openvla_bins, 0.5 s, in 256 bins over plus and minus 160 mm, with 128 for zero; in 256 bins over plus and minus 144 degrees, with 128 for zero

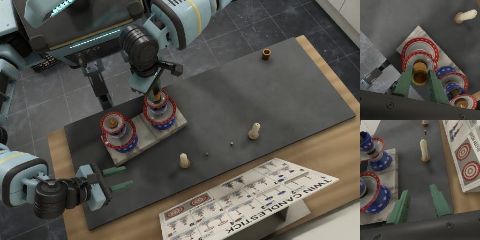R -160 164 810, 70 -11 71, 53 74 -41, 39. L -75 -81 828, 9 44 89, -45 82 -36, 28. Base. Camera 916, -8 -43 -90

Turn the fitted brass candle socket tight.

128 128 128 128 128 128 90 128 128 128 133 149 172 3 128 128 128
